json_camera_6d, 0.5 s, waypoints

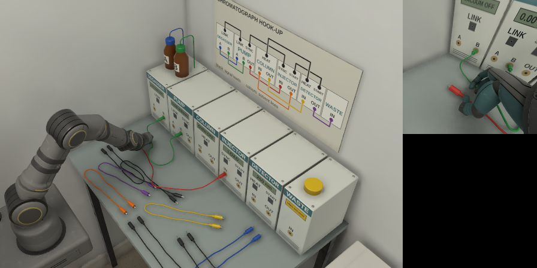R -233 43 1632, -28 41 87, 77 -44 46, 10, tips 15 24 90, 15 55 91, 5 36 62. Base. Camera 1163, -1 -73 -68
{"arm": {"position": [-0.233, 0.043, 1.632], "rotation": [-0.571, -0.798, 0.193, 0.771, -0.441, 0.460], "gripper": 0.010, "thumb": [0.015, 0.024, 0.090], "index": [0.015, 0.055, 0.091], "middle": [0.005, 0.036, 0.062]}, "base": [0.000, 0.000, 0.000]}

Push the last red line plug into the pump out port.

{"arm": {"position": [-0.233, 0.044, 1.633], "rotation": [-0.569, -0.803, 0.178, 0.770, -0.444, 0.459], "gripper": 0.010, "thumb": [0.015, 0.023, 0.090], "index": [0.015, 0.055, 0.091], "middle": [0.005, 0.036, 0.063]}, "base": [0.000, 0.000, 0.000]}
